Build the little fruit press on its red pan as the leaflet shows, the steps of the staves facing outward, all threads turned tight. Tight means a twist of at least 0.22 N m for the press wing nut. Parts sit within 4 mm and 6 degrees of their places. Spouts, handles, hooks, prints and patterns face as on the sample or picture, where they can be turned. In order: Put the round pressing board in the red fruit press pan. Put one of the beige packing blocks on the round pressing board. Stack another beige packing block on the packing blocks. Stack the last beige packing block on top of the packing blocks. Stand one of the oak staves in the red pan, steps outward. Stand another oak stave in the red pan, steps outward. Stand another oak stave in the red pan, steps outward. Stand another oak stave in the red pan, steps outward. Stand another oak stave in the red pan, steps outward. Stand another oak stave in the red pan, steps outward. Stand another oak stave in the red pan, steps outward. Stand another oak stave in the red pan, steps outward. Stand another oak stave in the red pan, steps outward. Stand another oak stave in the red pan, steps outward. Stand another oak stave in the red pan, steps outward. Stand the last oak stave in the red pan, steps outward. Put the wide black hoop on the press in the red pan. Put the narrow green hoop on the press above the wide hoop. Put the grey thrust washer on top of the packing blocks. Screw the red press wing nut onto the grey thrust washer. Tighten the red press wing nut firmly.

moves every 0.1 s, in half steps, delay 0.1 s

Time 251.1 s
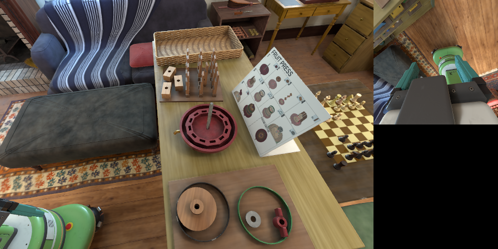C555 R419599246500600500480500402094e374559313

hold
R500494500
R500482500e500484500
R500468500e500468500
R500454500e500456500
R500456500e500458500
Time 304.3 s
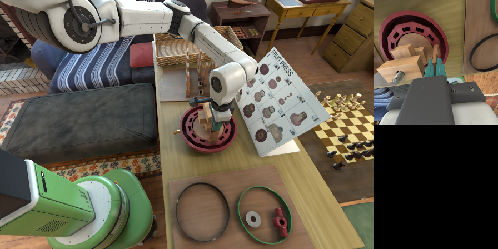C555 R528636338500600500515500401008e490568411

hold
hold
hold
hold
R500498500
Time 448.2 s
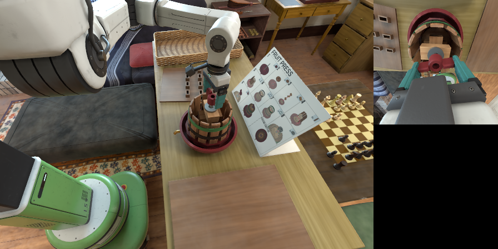C555 R524617358500600500537500407084e451555397

R503512501
R500512500500498500500
R500510500
R502508499
R502510499500500500500
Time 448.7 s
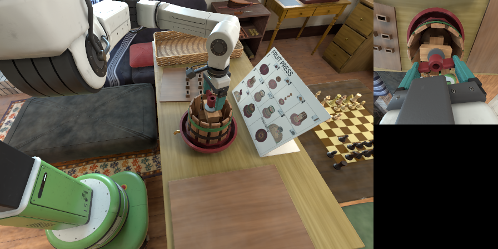C555 R525620358499600500538500408084e452556396

hold
hold
R500506500500516500500
R502504499500536500500
R502502499500568500500
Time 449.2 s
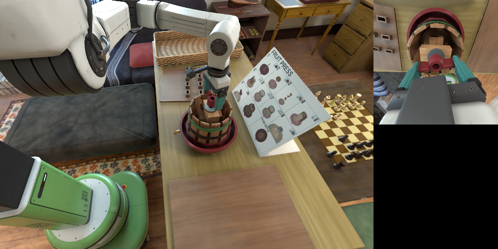C555 R525620358499600500534500406084e452556397

R502502499500594500500e503478505
R502502499500608500500
R501504497500610500500e498500501
R501502497500610500500
R501502497500610500500
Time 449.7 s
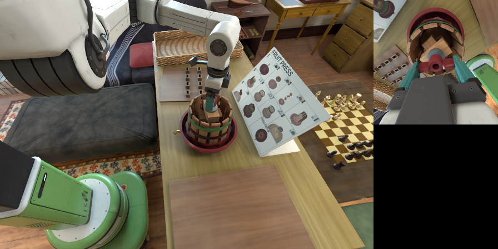C555 R525620358500600500456500410084e453553397

R500502500500612500500e499506498
R500502500500612500500e498516497
R500502500500610500500
R500502500500610500500
R500502500501610502500e502506499
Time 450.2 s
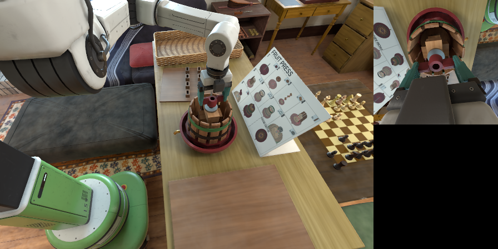C555 R525620358500600500401500489084e452553397

R500502500501610502500
R500502500501610502500
R500502500501610502500e504500499
R500502500501610502500e501514497
R500502500501606502500
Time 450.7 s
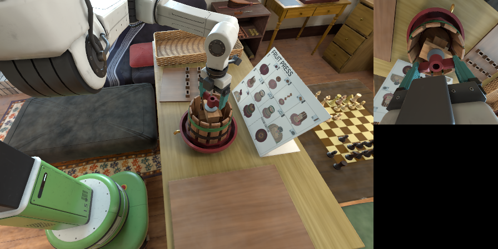C555 R524620358501600500437501577084e452552397

R500502500501580502500
R502500499501552502500
R502500499501526502500
hold
hold
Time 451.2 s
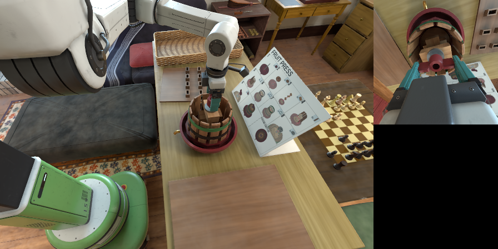C555 R524620358500600499495501600084e452552397

R500498500500500500500
hold
hold
hold
R500498500500500500500
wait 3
R500498500500500500510
R500500500
hold
hold
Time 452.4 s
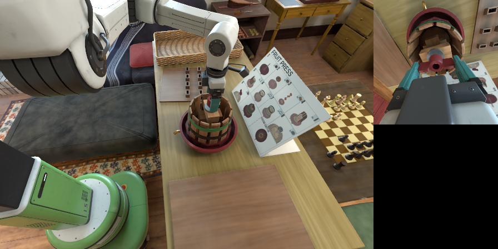C555 R524620358500600499496501600091e452552397

hold
hold
R513500498
R529500497501502502500
R536500500
R532500507
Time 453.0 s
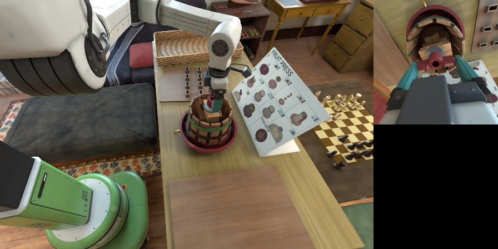C555 R527620358500600500496500600094e455552397

R520500518
R505500525500498500500
R486500519502490499500
R469498504502482499500
R457500490500478500500
